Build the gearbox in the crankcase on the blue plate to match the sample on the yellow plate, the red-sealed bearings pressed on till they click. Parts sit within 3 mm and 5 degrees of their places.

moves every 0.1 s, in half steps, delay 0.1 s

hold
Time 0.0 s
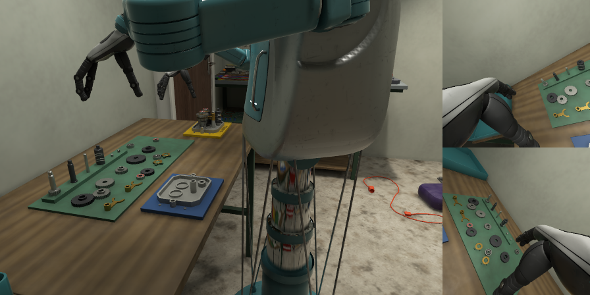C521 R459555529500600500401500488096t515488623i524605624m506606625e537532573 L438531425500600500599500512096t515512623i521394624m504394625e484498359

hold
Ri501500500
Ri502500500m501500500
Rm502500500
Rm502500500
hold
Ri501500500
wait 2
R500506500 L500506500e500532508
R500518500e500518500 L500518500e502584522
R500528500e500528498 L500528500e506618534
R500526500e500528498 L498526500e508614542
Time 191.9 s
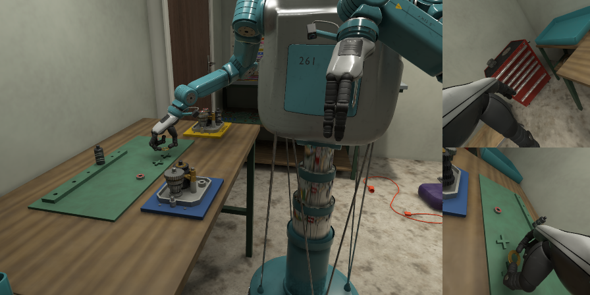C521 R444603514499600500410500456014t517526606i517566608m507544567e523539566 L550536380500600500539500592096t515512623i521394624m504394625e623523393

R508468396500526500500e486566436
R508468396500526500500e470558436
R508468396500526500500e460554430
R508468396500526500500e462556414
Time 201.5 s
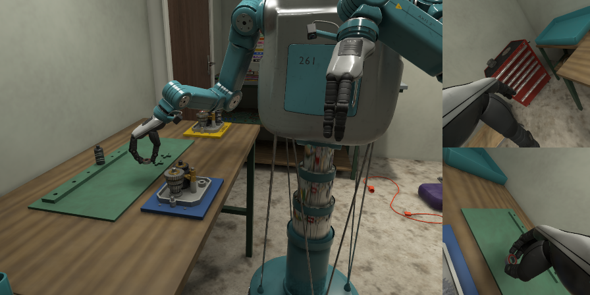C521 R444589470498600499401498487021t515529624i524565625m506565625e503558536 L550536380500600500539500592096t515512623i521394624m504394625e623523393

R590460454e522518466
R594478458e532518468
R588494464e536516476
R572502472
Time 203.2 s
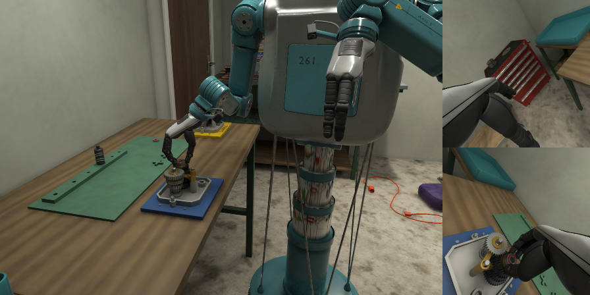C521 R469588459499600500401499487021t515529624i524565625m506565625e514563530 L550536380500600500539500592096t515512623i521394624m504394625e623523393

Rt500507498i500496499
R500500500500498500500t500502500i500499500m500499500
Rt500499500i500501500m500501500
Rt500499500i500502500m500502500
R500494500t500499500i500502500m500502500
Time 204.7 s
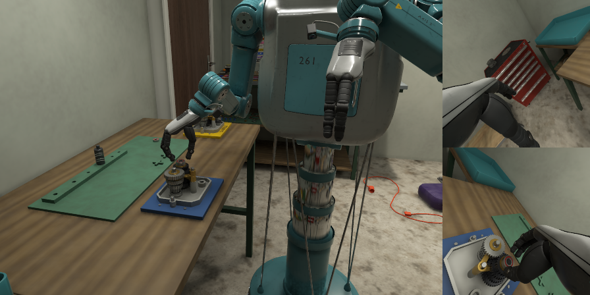C521 R468585459499600500401499487028t515525625i524568626m507568626e513563529 L550536380500600500539500592096t515512623i521394624m504394625e623523393

Rt501512497i500494499m500494498
Rt500501500i500498500m500498500
Rt500501500i500497500m500498500
Rt501513496i499492498m499492498
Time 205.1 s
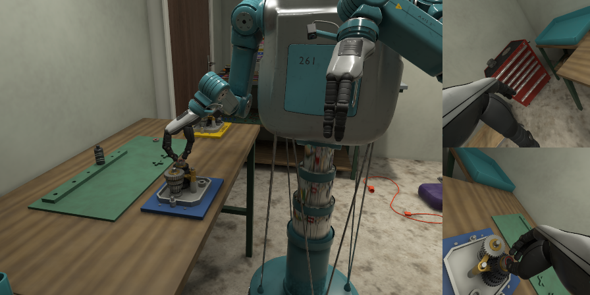C521 R468585459499600500401499487013t515533624i524561626m507561625e513563529 L550536380500600500539500592096t515512623i521394624m504394625e623523393

Rt500500501i500498500m500498500
Rt501504499i500497499m500498499
Rt502514494i499492497m500493497
R502502500t500497501i500501501m500501501
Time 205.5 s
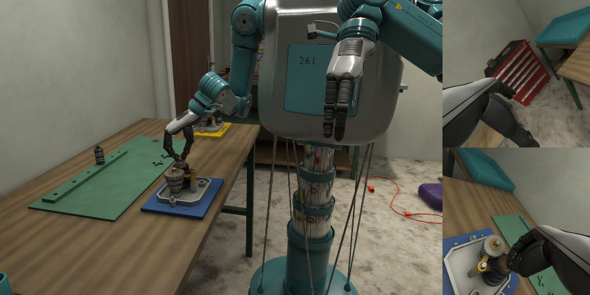C521 R468585459499600500401499487002t516540623i523556624m506556624e513563529 L550536380500600500539500592096t515512623i521394624m504394625e623523393

R502506500
R500512500
R500514500
R500518502i501502500
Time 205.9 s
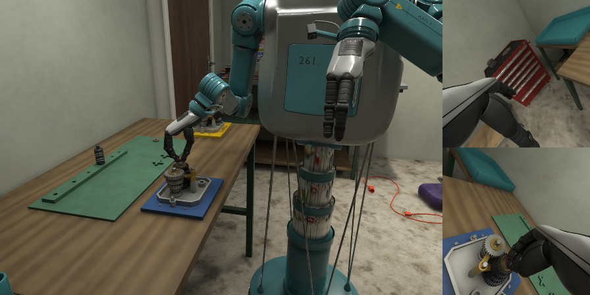C521 R469586459498600499401498487005t515537624i523557625m506557625e514563529 L550536380500600500539500592096t515512623i521394624m504394625e623523393

R500524502t500497501
R500530502
R500530502i501502501m500502501
R500532502t499496501i500502501
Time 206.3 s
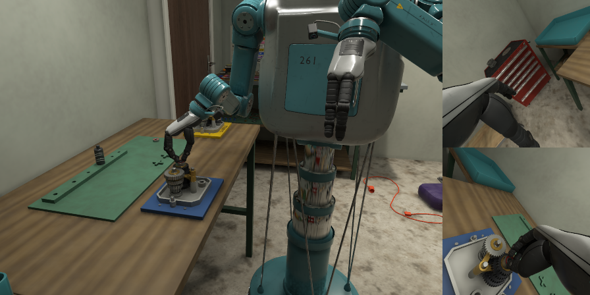C521 R469586459498600498401497487005t515537624i524557625m506557625e514563529 L551536380500600500539500592096t515512623i521394624m504394625e623523393

R500528502
R500522502
R500512502t500495502i501503501m501502501
R500498502e492500500
R500492502t500494502i501503501
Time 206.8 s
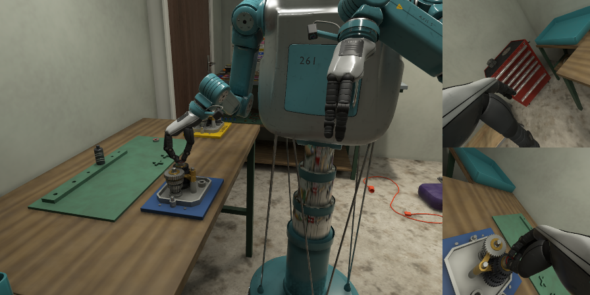C521 R469586459499600499401498487005t515537624i524558625m507558625e513563529 L550536380500600500539500592096t515512623i521394624m504394625e623523393

hold
R502496500t500501500i500499500m499499500
Rt500503499i499498499
hold
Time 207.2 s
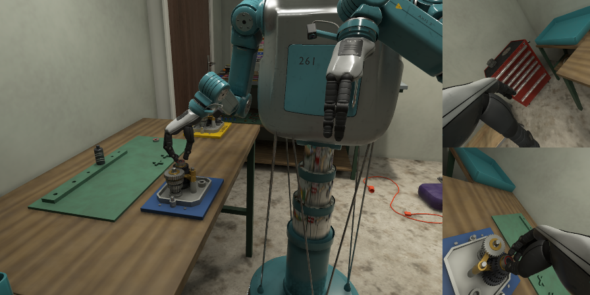C521 R469585459499600500401499487012t515532626i525560626m507559626e513563529 L550536380500600500539500592096t515512623i521394624m504394625e623523393

Rt500500499i500501500m500502500
Rt500493500i500508500m500507500
Rt500488500i500513500m500513500
hold
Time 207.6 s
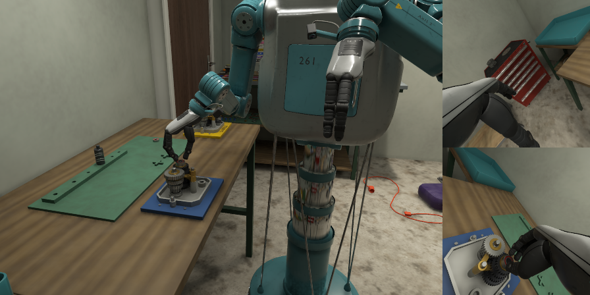C521 R469585459499600500401498487022t515529625i524565625m506565626e513563529 L550536380500600500539500592096t515512623i521394624m504394625e623523393

hold
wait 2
Rt500499500
R500502500
R498516500
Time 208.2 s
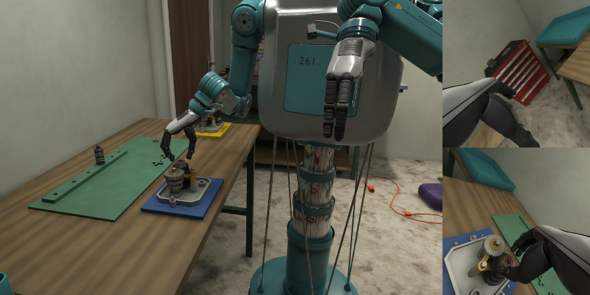C521 R469585459499600500401498487033t515523624i524571625m506572626e513563529 L550536380500600500539500592096t515512623i521394624m504394625e623523393

R498528500
R498522500
hold
hold
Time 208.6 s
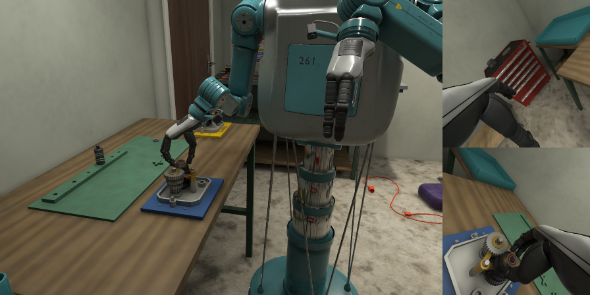C521 R468589459499600500401499487034t515523624i524571625m506572626e514563530 L550536380500600500539500592096t515512623i521394624m504394625e623523393

hold
Rt500505500i500495500m500494500
hold
Rt500505500i500495500m500494500
Rt500502500i500495500m500494500
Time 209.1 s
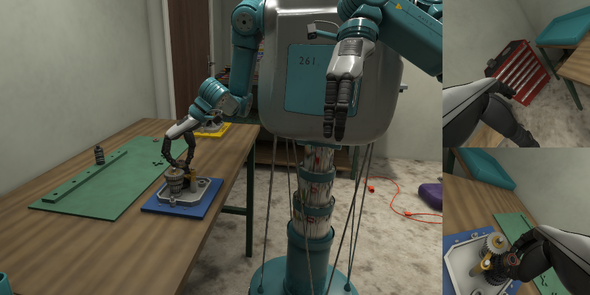C521 R468589459499600500401499487025t515526625i524566625m506566626e514563530 L550536380500600500539500592096t515512623i521394624m504394625e623523393

Rt500499500i500495500m500494500
Rt500502500i500499500m500499500
Rt501509498i499498499m500498498
Rt501516496i499496498m500496497
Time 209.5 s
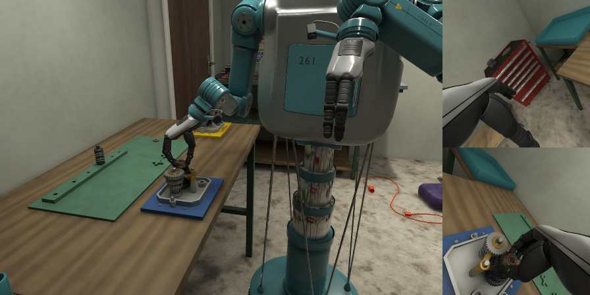C521 R468589459499600500401499487022t515527625i524565625m506564626e514563530 L550536380500600500539500592096t515512623i521394624m504394625e623523393

Rt501517495i499493498m500493497
hold
R500498500i499492498m500491497
R500496500
R500494500
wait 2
Rt501512497i499494499m499494498
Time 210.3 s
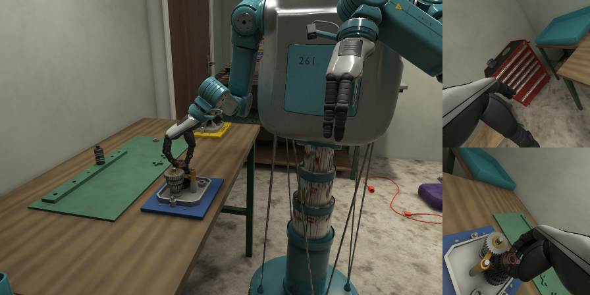C521 R468589459499600500401499487021t515528624i524564626m506563626e514563530 L550536380500600500539500592096t515512623i521394624m504394625e623523393

R500496500500498500500t500504499i500498499m500498499
Rt500499500i500501500m500501500
R498494500t500499500i500501500
R490480502t500499500i500502500m500502500
R476468508t500498500i500503500m500502500
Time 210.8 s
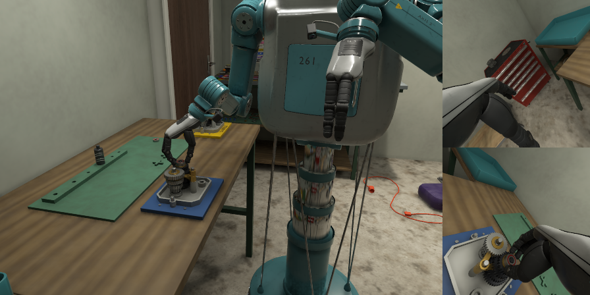C521 R468587459499600500401498486025t515526625i524566626m506565626e513562530 L550536380500600500539500592096t515512623i521394624m504394625e623523393

R450476526500502500500t500495500i500506500m500507500
R430492546m500507500
R432506574502504500500t500497500e484476560
R448512592500504500500e504466580
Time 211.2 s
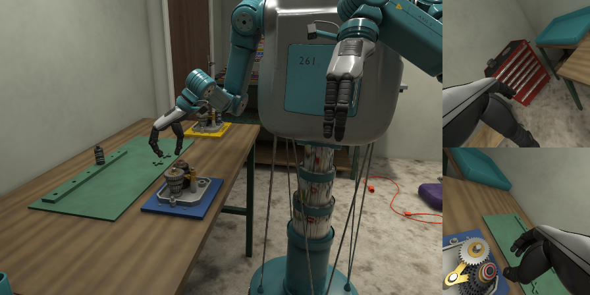C521 R455584468499600500401499488035t515522625i524572626m506572626e508560535 L550536379500600500539500592096t515512623i521394624m504394625e623523393

R464514604500504500500m500500499e522460588
R470514606500504502500e532458584
R470516606500504502500e536454578
R468516606500504500500
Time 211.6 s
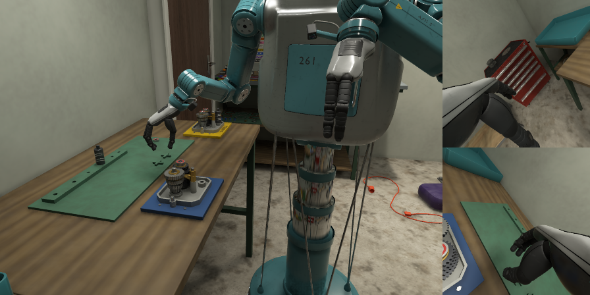C521 R448587490499600500400499490036t515521624i524572626m506572625e514551553 L550536380500600500539500592096t515512623i521394624m504394625e623523393

R470514608500504500500
R470516608500504500500
R470516606500504502500
R470516606502506502500
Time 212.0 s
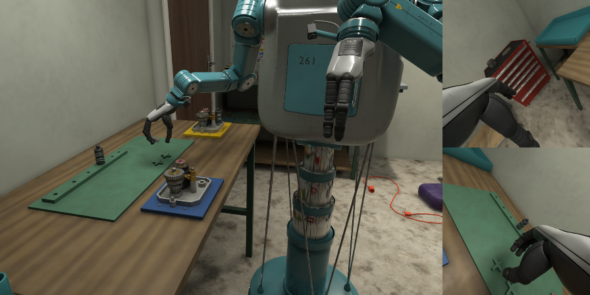C521 R442590512499600499400499493036t515521624i524572626m506572625e520541565 L550536380500600500539500592096t515512623i521394624m504394625e623523393

R470514606
R470514606500504500500e518470522
R468514606500504500500e516480514
R470516606500504500500e514492506
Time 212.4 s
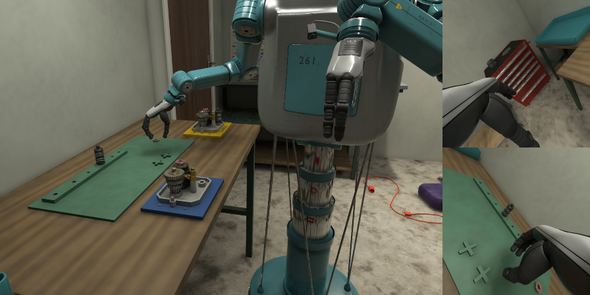C521 R436593531499600500400499496036t515521624i524572626m506572625e523535569 L550536380500600500539500592096t515512623i521394624m504394625e623523393

R470516606500504500500e502488508
R470516606500504500500e498498502
R470514604502504502500e494512492
R474514596502504502500e492524484
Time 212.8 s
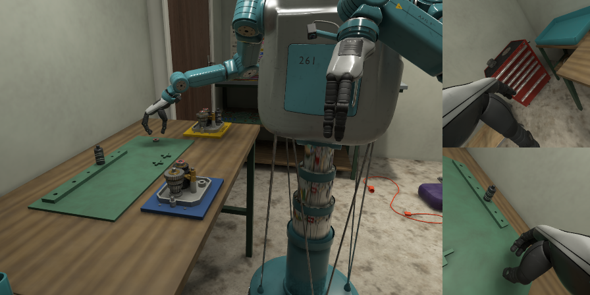C521 R429596556499600500400499498036t515521624i524572626m506572625e523534570 L550536380500600500539500592096t515512623i521394624m504394625e623523393

R478510576502504500500e486512492
R484508556
R490504532500502500500
hold
